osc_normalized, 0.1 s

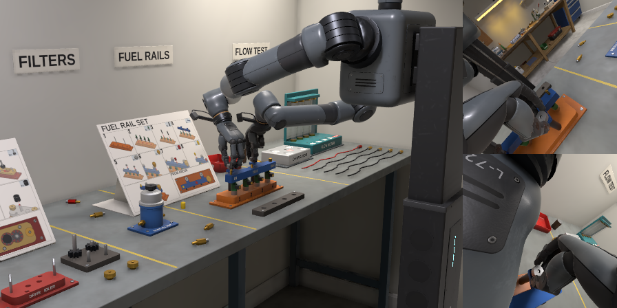R 528 -50 123, 0 0 -100, 75 -66 0, 19, tips 15 28 124, 25 64 125, 6 63 126, -14 42 56. L 528 80 123, 0 -1 -100, 97 -26 0, 19, tips 17 -28 124, 25 -65 125, 6 -64 125, -13 -42 57. Base. Camera -552 1517 544, 59 -78 -21, -80 -60 0

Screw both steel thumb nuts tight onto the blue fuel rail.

[0.000, -0.002, 0.002, 0.000, 0.000, 0.000, 0.55, -0.002, -0.009, 0.001, 0.000, 0.008, 0.001, 0.000, 0.007, 0.002, 0.000, 0.000, 0.000, 0.000, 0.000, 0.000, 0.000, 0.000, 0.000, 0.56, 0.000, 0.006, 0.001, 0.000, -0.007, 0.001, 0.000, -0.007, 0.002, 0.000, 0.000, 0.000, 0.000, 0.000, 0.000]
